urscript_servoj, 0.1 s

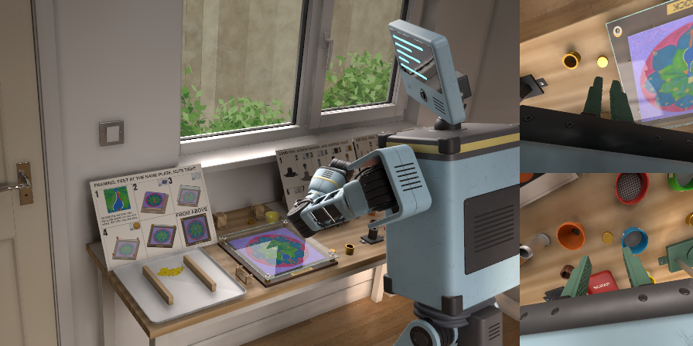R joints 89 42 -88 49 87 -75 -164, 587 -444 124, 0 0 -100, -14 -99 0, 46. L joints 65 6 -62 87 47 -105 35, 445 -2 130, 0 0 -100, 50 87 0, 13. Torso joints 484. Base. Camera -862 1279 1051, 75 -54 -38, -55 -83 8
servoj([1.5569, 0.7340, -1.5427, 0.8577, 1.5182, -1.3102, -2.8690]) # right
rq_move(148) # right
servoj([1.1346, 0.1053, -1.0877, 1.5105, 0.8186, -1.8307, 0.6053]) # left
rq_move(225) # left
set_torso([0.484])
set_base([0.000, 0.000, 0.0000])

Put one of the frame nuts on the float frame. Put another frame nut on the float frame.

servoj([1.5570, 0.7322, -1.5429, 0.8550, 1.5180, -1.3108, -2.8695]) # right
servoj([1.1347, 0.1058, -1.0873, 1.5096, 0.8191, -1.8298, 0.6041]) # left
set_base([0.000, 0.000, -0.0004])
